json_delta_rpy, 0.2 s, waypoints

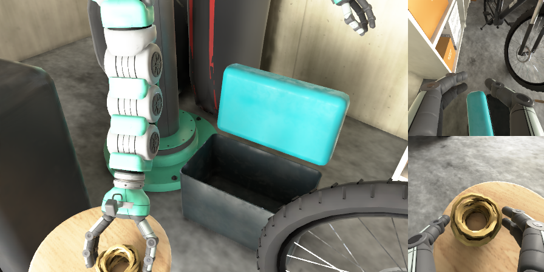R 615 -632 487, 37 -57 -74, -84 -55 0, 93, tips 0 -56 146, 12 54 147, -12 54 147. L 674 223 721, 70 1 -71, 2 -100 0, 30, tips 0 24 146, 12 -23 147, -12 -23 147. Camera 988 -799 1114, -52 57 -63, 74 67 0

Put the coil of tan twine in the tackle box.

{"right": {"rotation": {"roll": -0.1, "pitch": 0.0, "yaw": 0.0}, "grip": 0.69, "thumb": {"thumb_x": 0.0, "thumb_y": 3.0, "thumb_z": 0.0}, "index": {"index_x": 0.0, "index_y": -4.0, "index_z": 0.0}, "middle": {"middle_x": 0.0, "middle_y": -4.0, "middle_z": 0.0}}, "left": {"position": {"x": 0.1, "y": 0.1, "z": 0.1}, "index": {"index_x": 0.0, "index_y": 0.5, "index_z": 0.0}, "middle": {"middle_x": 0.0, "middle_y": -0.3, "middle_z": 0.1}}}
